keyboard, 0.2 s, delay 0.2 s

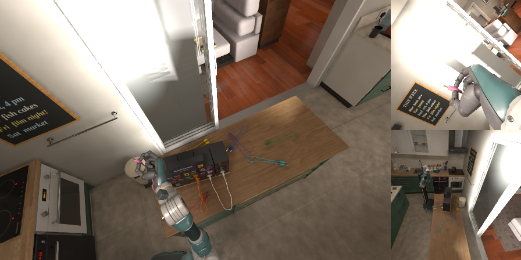R -299 585 249, -94 -5 35, 35 0 94, 1, tips 17 35 106, 20 55 109, 7 46 62, -10 44 55, -22 42 50. Base. Camera 2213, -12 84 53, 99 14 0

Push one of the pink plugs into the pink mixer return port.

> x1 B 2 44 -0.1
